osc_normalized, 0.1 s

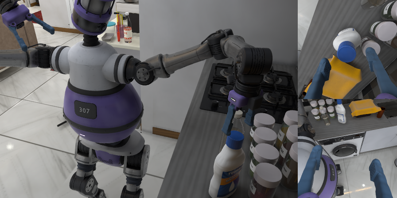R 288 -53 481, 12 77 -62, 91 -34 -25, 100. L 322 643 304, 0 0 -100, -72 69 0, 76. Camera 969 578 787, -79 -27 -55, -32 95 0

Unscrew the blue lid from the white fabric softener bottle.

[0.000, 0.000, 0.000, 0.000, 0.000, 0.000, -1.00, 0.006, 0.003, -0.080, 0.000, 0.000, 0.000, -0.52]
